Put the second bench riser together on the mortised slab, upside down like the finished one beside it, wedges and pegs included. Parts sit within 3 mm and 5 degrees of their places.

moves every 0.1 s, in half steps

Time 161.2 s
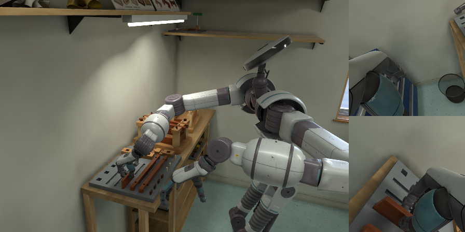C522 R441711557506598520406499534006t522545652i531571655m505572654e505638643 L513665451500600500600500502119t522514652i530370654m506370654e645611407

R502466499t502524491i498482493m501492497
R500476500t503523491i499483493m501493497
Rt503522492
Rm500493497
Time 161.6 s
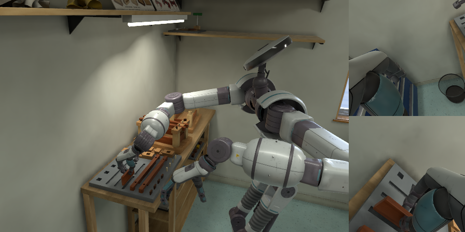C522 R441706557506598520406499534006t521545652i529571655m506572654e504636644 L513665451500600500600500502119t522514652i530370654m506370654e645611407

Rt503521492
R503496505500498500500i500484494
R515476540500492500500
R529454579499486498500e513470600
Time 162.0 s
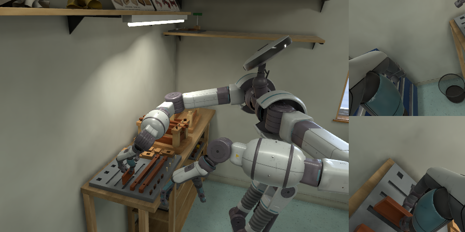C522 R442705559506598520405499532006t521545652i530571655m506572654e505635648 L513665450500600500600500502119t522514652i530370654m506370654e645611407

R538442602499482498500e520460626
R539440605498482496500e527458627
R541444604500482496500e537462624
R538440602500482496500e544460621
